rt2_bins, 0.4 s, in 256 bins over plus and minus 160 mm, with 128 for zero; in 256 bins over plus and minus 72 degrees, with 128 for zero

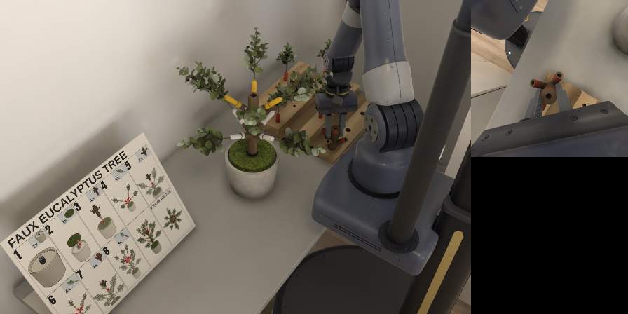R 264 -145 98, -18 18 -97, 70 71 0, 27. Base. Camera -218 965 1173, 43 -56 -71, -80 -60 -1

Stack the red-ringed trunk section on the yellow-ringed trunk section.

0 128 128 133 128 128 128 255 128 128 128
